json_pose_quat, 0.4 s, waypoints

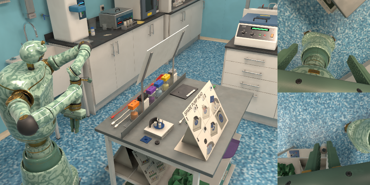R 385 -318 173, -10 -25 -96, -92 38 -1, 15. L 348 -6 170, 0 0 -100, 0 -100 0, 110. Base. Camera 758 -1445 1030, -2 87 -49, 100 0 -4
{"right": {"position": [0.385, -0.318, 0.173], "rotation": [0.110, 0.550, -0.824, 0.076], "gripper": 0.015}, "left": {"position": [0.348, -0.006, 0.170], "rotation": [0.000, -1.000, -0.001, 0.000], "gripper": 0.110}, "base": [0.000, 0.000, 0.000]}

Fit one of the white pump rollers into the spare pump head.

{"right": {"position": [0.386, -0.318, 0.173], "gripper": 0.010}, "left": {"position": [0.348, -0.006, 0.169], "rotation": [0.001, -1.000, -0.001, 0.001]}, "base": [0.020, -0.107, 0.215]}
